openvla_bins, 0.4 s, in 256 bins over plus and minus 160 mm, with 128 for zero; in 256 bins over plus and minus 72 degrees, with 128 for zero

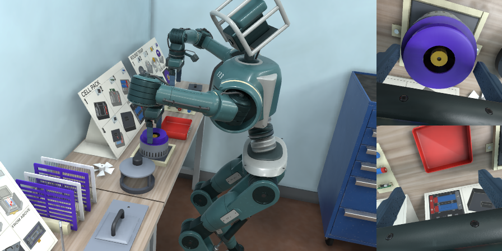R -57 -184 1589, -7 88 46, -20 44 -87, 110. L -135 31 1440, -6 89 46, -21 44 -87, 110. Base. Camera 807, 7 -88 -47

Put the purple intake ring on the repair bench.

128 128 128 128 128 128 255 128 130 129 128 128 128 162 128 128 128
